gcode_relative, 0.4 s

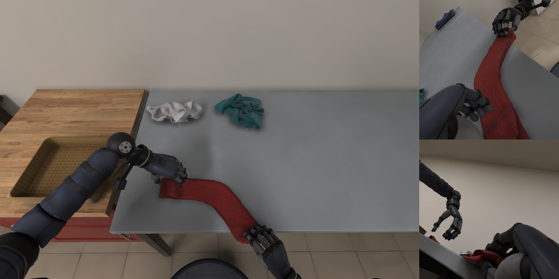R 263 -122 804, 75 58 -31, 24 19 95, 0, tips 17 47 119, 21 62 124, 4 61 123, -12 63 122, -28 65 109. L 420 138 854, 0 0 -100, 4 100 0, 50, tips 15 -15 124, 21 -79 126, 4 -79 125, -12 -79 122, -28 -82 109. Base. Head 0 52. Camera 125 0 1477, 62 0 -79, 0 -100 0

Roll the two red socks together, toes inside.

T1 G91 G1 X-1.5 Y-0.7 Z6.1
T1 M100 (thumb) 0.2 4.8 -0.7
T1 M100 (index) -0.2 -3.6 -1.0
T1 M100 (middle) -0.2 -2.3 -0.5
T1 M100 (ring) 0.0 -3.8 0.0
T1 M100 (little) -0.1 -4.0 0.0
